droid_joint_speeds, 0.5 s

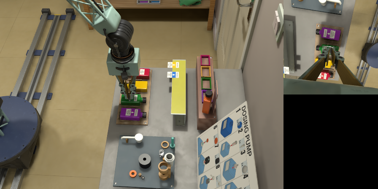R joints 9 56 90 0 34 81, 882 -130 60, 0 0 -100, -100 0 0, 9. Torso joints 166. Camera 1080 -990 1204, -10 60 -80, 99 8 -6

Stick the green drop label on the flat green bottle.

[0.00, -0.01, 0.01, 0.00, 0.00, 0.00, 0.89, 0.000]
